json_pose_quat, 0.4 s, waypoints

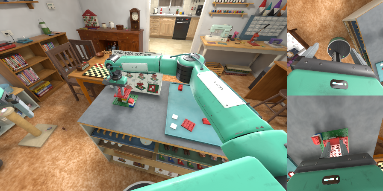R 673 24 101, -1 0 -100, 45 89 -1, 31. L 416 380 264, -1 0 -100, 39 -92 0, 110. Base. Camera 136 -16 561, 71 -16 -68, -22 -98 0
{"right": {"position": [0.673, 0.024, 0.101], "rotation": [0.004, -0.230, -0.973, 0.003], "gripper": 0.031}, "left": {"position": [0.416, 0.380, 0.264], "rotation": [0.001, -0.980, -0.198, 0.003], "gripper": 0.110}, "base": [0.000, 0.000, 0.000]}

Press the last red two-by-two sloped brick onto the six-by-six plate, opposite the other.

{"right": {"position": [0.679, 0.023, 0.101], "rotation": [-0.007, -0.233, -0.973, 0.004], "gripper": 0.000}}
